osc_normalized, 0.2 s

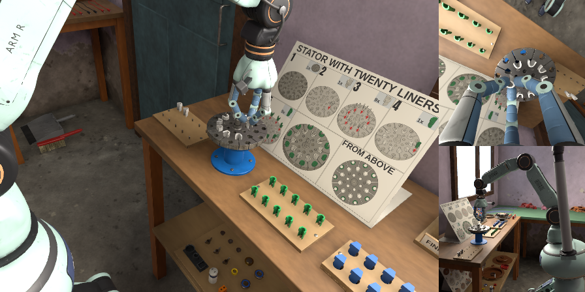R 486 -30 161, 0 1 -100, -1 100 1, 9, tips 0 -13 146, 11 6 146, -11 6 146. Base. Camera 16 -510 568, 50 62 -60, 81 -59 7

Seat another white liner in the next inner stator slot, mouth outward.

[0.001, -0.026, -0.083, -0.002, -0.002, 0.014, 1.00, 0.000, 0.000, 0.000, 0.000, 0.000, 0.000, 0.000, 0.000, 0.000, 0.000, 0.000, 0.000]
